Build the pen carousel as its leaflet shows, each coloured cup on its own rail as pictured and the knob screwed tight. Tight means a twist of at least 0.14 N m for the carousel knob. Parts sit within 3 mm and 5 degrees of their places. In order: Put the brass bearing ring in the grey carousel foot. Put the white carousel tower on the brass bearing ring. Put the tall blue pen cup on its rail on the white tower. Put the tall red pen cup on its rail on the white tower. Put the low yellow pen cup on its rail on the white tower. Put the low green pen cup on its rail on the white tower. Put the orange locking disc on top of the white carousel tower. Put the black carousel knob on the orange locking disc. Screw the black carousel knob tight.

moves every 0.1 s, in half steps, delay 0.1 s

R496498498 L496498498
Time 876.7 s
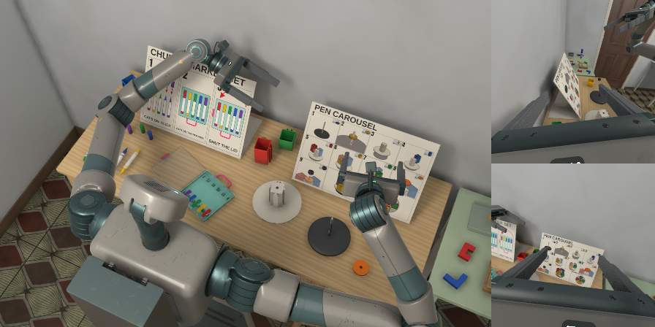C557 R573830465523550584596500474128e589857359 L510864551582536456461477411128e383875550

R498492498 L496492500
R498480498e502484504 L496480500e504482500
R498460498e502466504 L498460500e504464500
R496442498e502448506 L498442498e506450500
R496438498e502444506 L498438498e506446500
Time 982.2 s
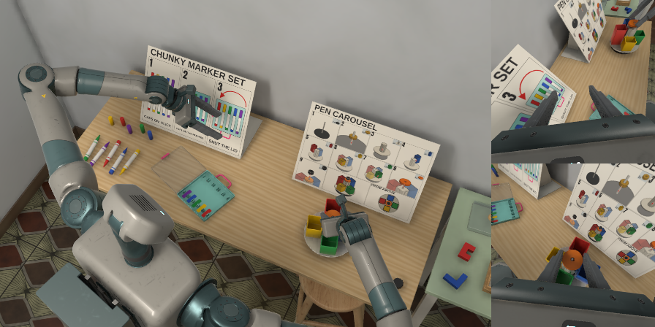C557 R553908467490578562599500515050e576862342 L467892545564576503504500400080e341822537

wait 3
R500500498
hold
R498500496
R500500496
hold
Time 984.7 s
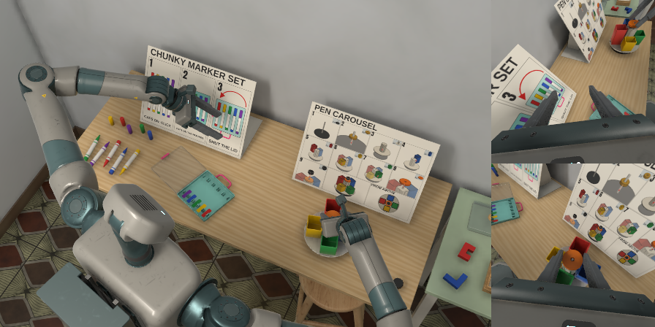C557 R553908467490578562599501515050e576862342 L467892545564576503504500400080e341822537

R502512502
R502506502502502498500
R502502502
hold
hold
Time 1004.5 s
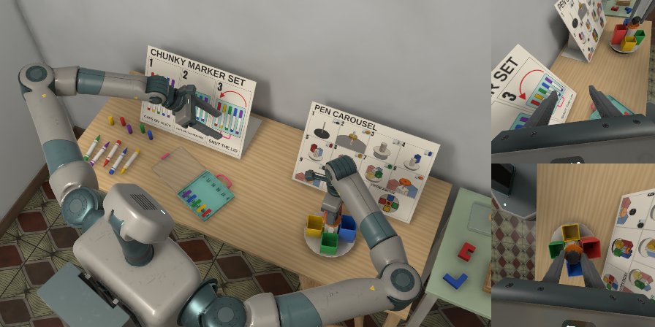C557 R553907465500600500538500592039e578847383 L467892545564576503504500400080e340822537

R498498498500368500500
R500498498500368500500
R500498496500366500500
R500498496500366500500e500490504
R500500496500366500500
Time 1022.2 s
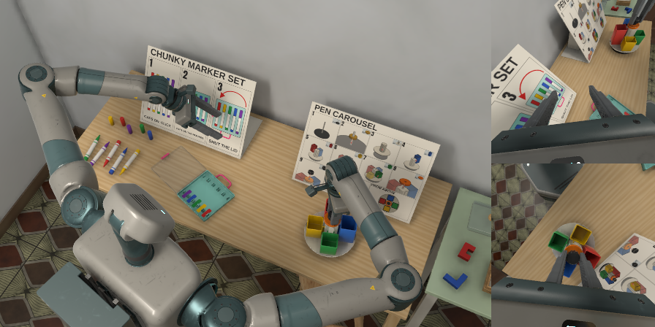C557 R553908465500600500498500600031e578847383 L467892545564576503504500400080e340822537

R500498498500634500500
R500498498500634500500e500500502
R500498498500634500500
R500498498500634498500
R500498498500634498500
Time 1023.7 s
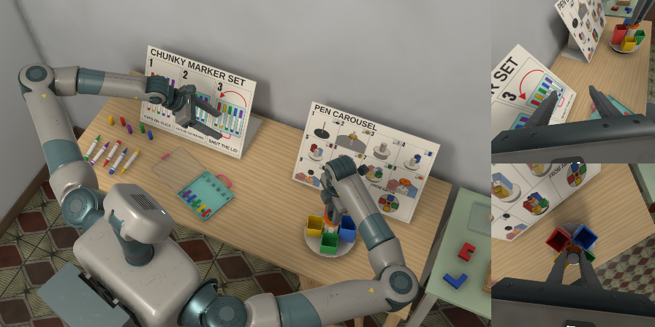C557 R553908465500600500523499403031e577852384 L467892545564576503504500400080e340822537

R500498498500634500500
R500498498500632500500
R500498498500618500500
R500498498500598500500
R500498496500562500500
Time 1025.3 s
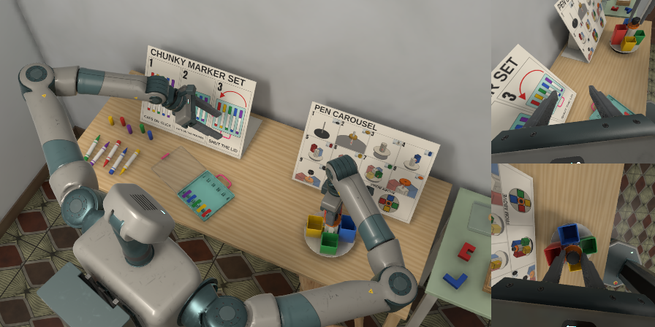C557 R553908464500600499456499410039e576854384 L467892545564576503504500400080e340822537

R500500496500368500500
R500498498500366500500
R498498498500366500500
R498498498500366500500
R500498498500366500500
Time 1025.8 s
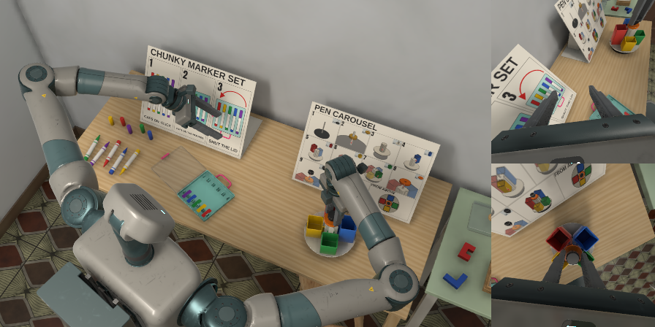C557 R553908465501600499548499413039e577851384 L467892545564576503504500400080e340822537

R500498498500366502500
R500498498500366502500
R500498498500368502500
R500498498502368500500
R500498498500366500500
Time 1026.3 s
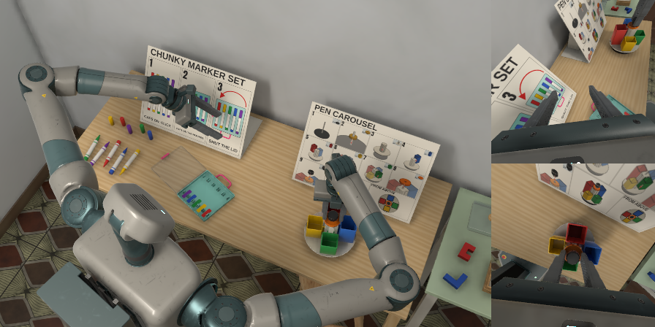C557 R553908465501600500600499491039e577849384 L467892545564576503504500400080e340822537

R500498498500366500500
R500498498500366500500e502486498
R498498498500366502500
R498498498500366502500
R498498498500366500500
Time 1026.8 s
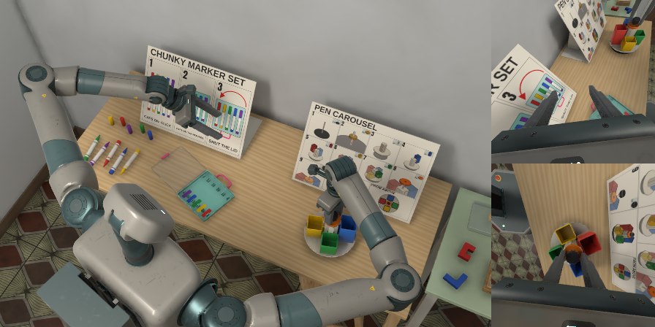C557 R553908465501600501563499577039e578847383 L467892545564576503504500400080e340822537

R500498496500366500500
R500498496500366500500
R500498498500366500500
R498500498500368500500
R498500498500368500500
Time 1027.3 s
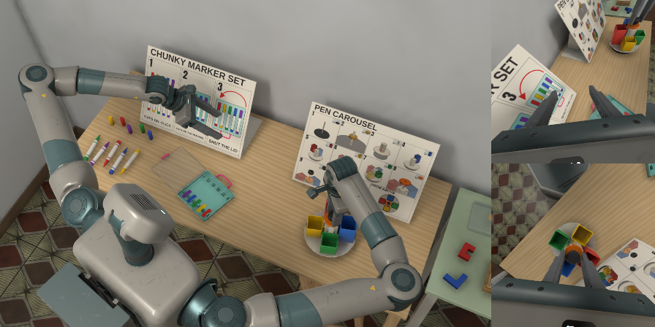C557 R553908464500600500471499596039e578846383 L467892545564576503504500400080e340822537

R498498498498366500500
R500498498498368500500
R500498498500382500500
R500498498500402500500
R500498496500438500500
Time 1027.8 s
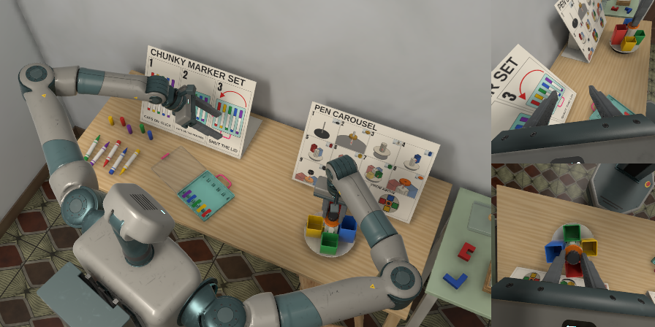C557 R553908465500600499405500532039e578846383 L467892545564576503504500400080e340822537

R498498496500468500500
hold
R500498498500498500461
hold
hold
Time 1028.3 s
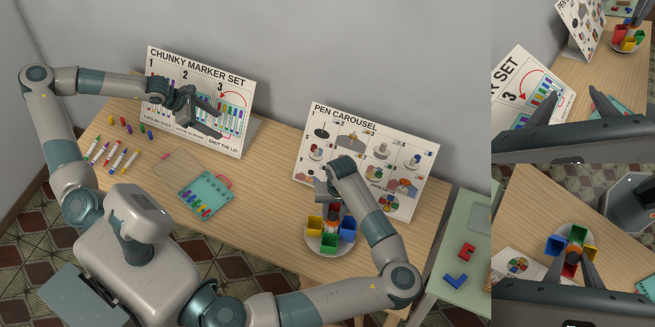C557 R553908464500600499400500505039e578845383 L467892545564576503504500400080e340822537

hold
hold
hold
hold
hold
R500498498500526500500e500496502
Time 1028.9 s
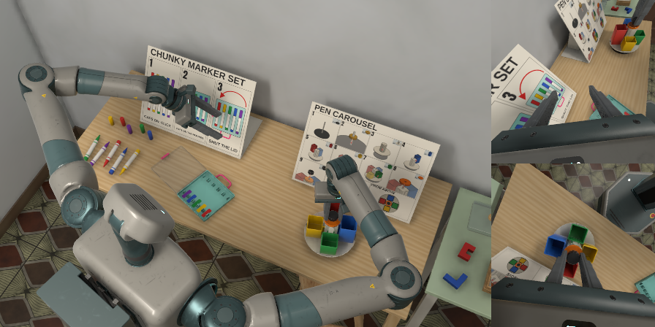C557 R553908464500600499400500505031e578845383 L467892545564576503504500400080e340822537

R500498498500554500500
R500498498500588500500
R500500498502610500500
R500500498502622498500
R500500498500626498500
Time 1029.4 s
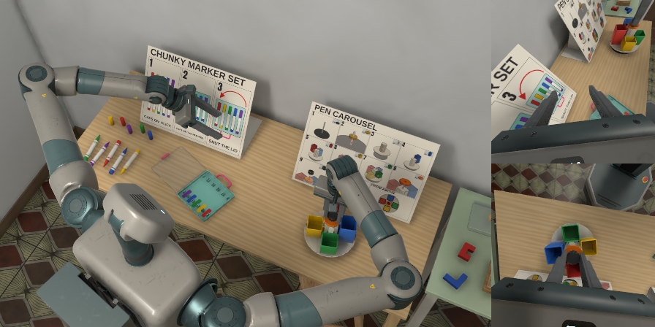C557 R553908464499600500415500553031e578845383 L467892545564576503504500400080e341822537

R500500498500628500500
R500500498500628500500
R500500498500628498500e500504500
R500500498500628498500
R500500498500628498500
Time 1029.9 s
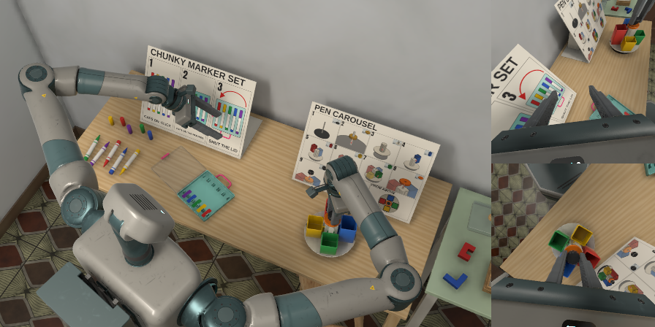C557 R553908465499600500492500600031e578847383 L467892545564576503504500400080e341822537

R500498498500628498500
R502500498500628498500
R502500498500628500500
R502500498500630500500e500502500
R500500496500630498500
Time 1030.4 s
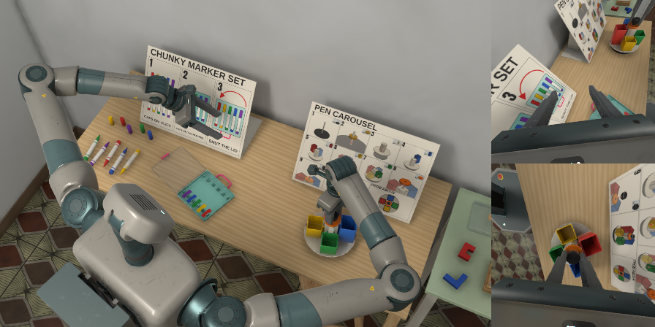C557 R553908465500600500575500566031e577848383 L467892545564576503504500400080e341822537

R500500496500628498500
R500500496500626498500
R500500496500612498500
R500500496500594498500
R500500496500560498500
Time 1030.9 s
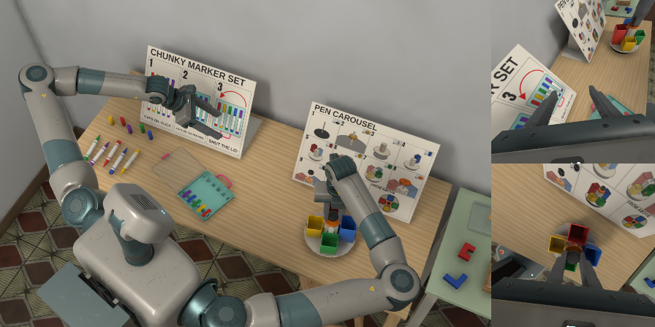C557 R553908465500600500598500483031e577849383 L467892545564576503504500400080e341822537

R500500496500532498500
hold
hold
hold
hold
R500498496500510498500
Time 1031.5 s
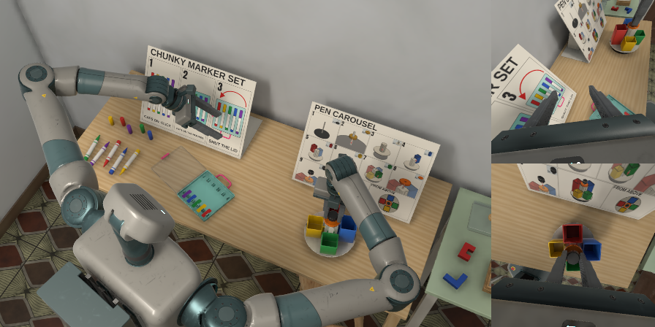C557 R553908465500600500593500463031e577850383 L467892545564576503504500400080e340822537

R500498496500522498500
R500498496500530498500
R500498496500534498500
R500500496500536498500
R500500496500536498500
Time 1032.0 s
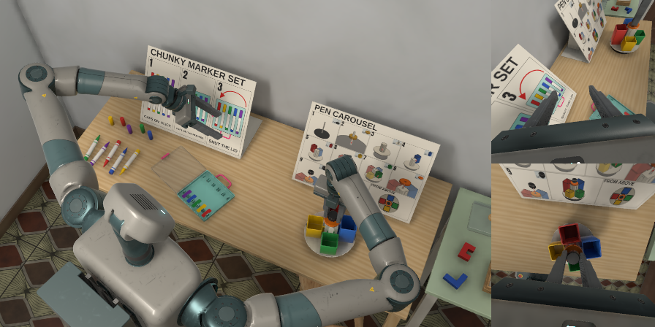C557 R553908465500600500585500447031e577850383 L467892545564576503504500400080e340822537

R500500496498536498500
R500500496498536498500
R500500496498536498500
R500500496498536498500
R500500496498536498500
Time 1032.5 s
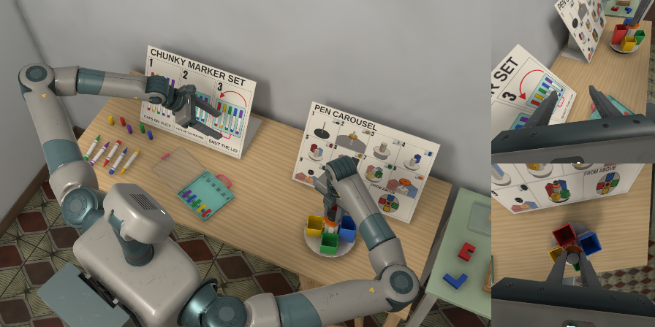C557 R553908465500600500568500427031e577851383 L467892545564576503504500400080e340822537

R500500496498536498500
R500500496498536498500
R500498496498534498500
R500498496498528498500
R500498496498522498500
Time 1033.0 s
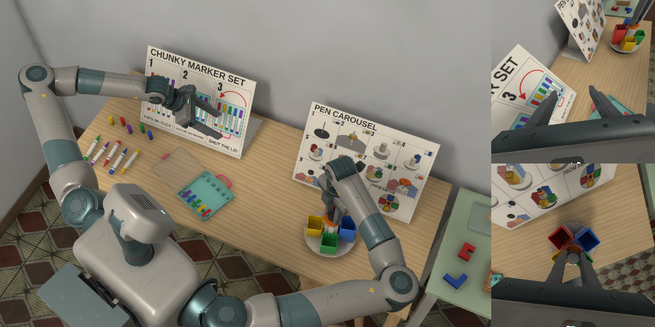C557 R553908465500600500548500412031e577851384 L467892545564576503504500400080e340822537

R500498496500516500500
R500498498500498500500
R500498498500494500500
hold
hold
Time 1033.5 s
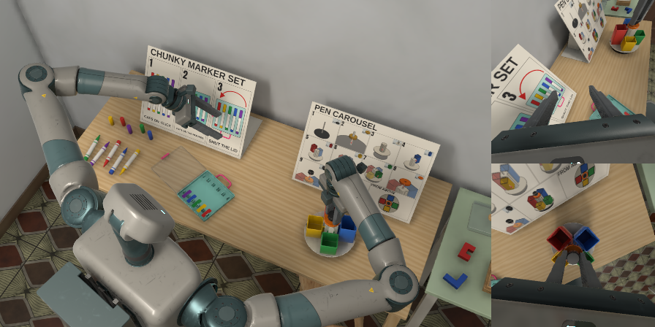C557 R553908465501600500543500410031e577852384 L467892545564576503504500400080e340822537

hold
R500498498500498500519
hold
hold
hold
hold
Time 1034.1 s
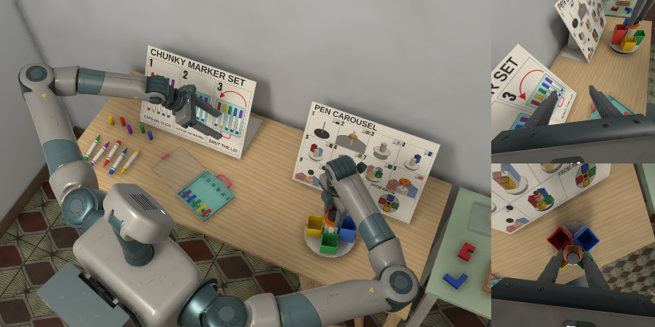C557 R553908465500600500544499410050e577852384 L467892545564576503504500400080e341822537

hold
R498472496
R496444494500500500510
R486416479e506446496
R473408462500500500524e509430485
R460410443e512426469
R451422432500500500506e511422463 Le504508502
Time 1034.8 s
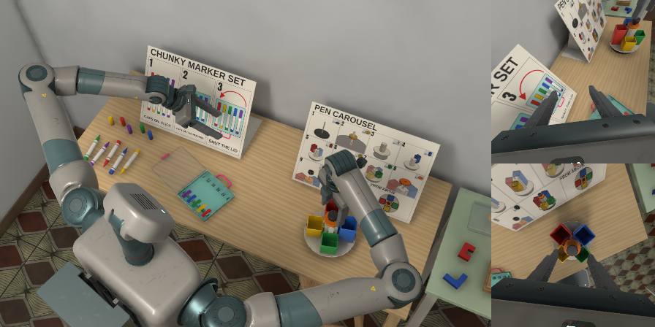C557 R551897462501600500544500410074e578844383 L467892545564576503504500400080e341821537

R455440437e506438466
R464454449e504456474
R476474468e501476488
Re500490496
hold
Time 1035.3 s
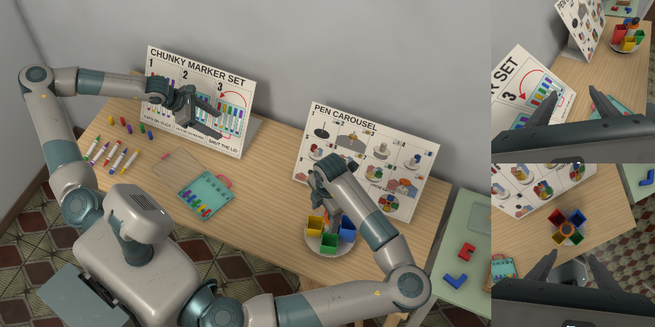C557 R543885451501600500544500410080e579832376 L467892545564576503504500400080e340823537

hold
hold
hold
hold
hold
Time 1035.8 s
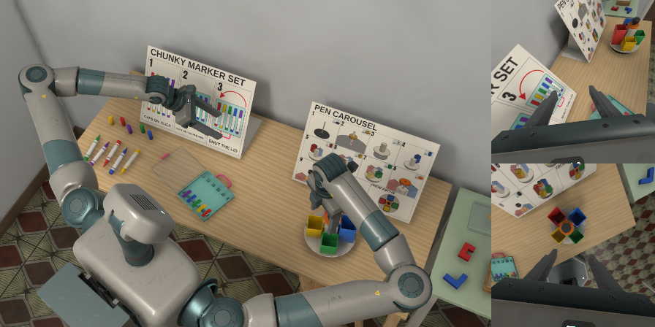C557 R543884451501600500544499410080e579832376 L467892545564576503504500400080e340823537

hold
hold
hold
hold
hold
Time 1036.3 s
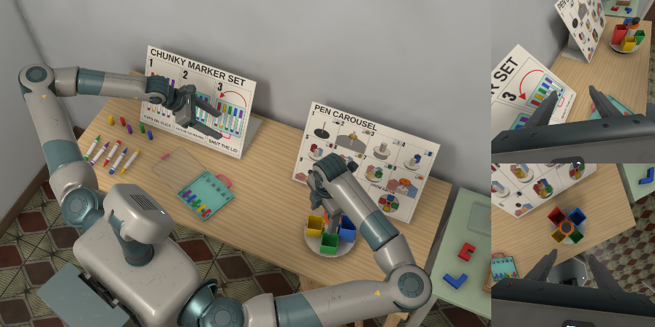C557 R543884451501600500544499410080e579832376 L467892545564576503504500400080e340823537

done
